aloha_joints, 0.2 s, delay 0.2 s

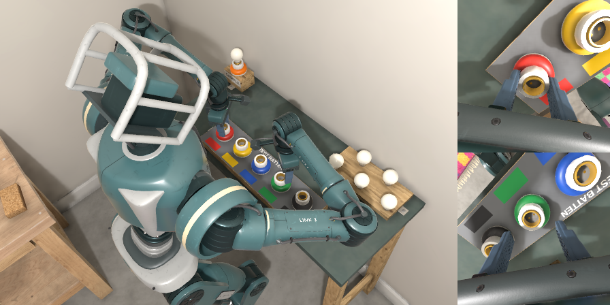R joints 67 35 -76 119 -104 99 109, 360 -97 104, -3 1 -100, 47 88 0, 61. L joints 100 48 -121 126 -99 67 -158, 347 185 68, 0 0 -100, -83 -56 0, 39. Torso joints 392. Base. Camera -130 -609 1195, 30 50 -81, 76 -64 -11
[1.747, 0.846, -2.111, 2.196, -1.721, 1.170, -2.765, 0.36, 1.176, 0.607, -1.326, 2.073, -1.820, 1.724, 1.899, 0.55, 0.392, 0.000, 0.000, 0.000]

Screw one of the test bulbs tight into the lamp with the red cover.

[1.747, 0.846, -2.111, 2.197, -1.722, 1.170, -2.766, 0.29, 1.259, 0.606, -1.370, 1.915, -1.743, 1.730, 0.905, 0.56, 0.392, 0.000, 0.000, 0.000]
